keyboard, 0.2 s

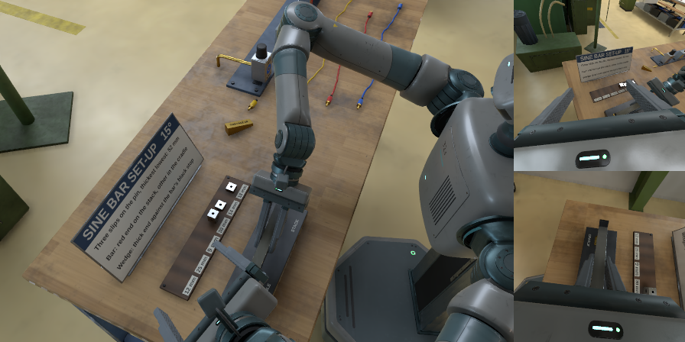R 19 865 411, -24 81 -54, -91 0 41, 25. L -104 631 233, -48 60 63, 65 -24 72, 128. Base. Camera 1834, 0 81 58, 100 0 0

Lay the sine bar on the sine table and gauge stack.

R> f4 x11
